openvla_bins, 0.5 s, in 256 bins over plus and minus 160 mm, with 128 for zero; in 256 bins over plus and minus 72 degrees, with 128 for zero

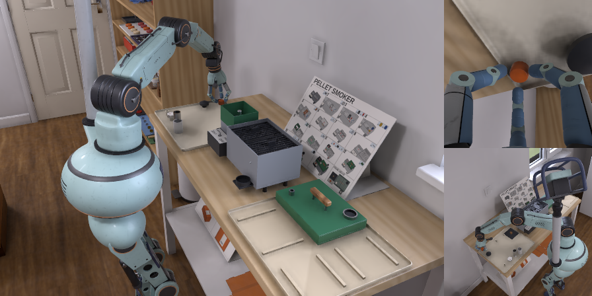R -5 -241 1934, 18 80 57, -82 -20 54, 35, tips 0 -26 146, 22 13 146, -22 13 146. Base. Camera 786, -1 -87 -50

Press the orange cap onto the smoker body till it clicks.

128 133 131 128 128 128 49 128 132 128 125 126 128 132 126 128 128 128 128
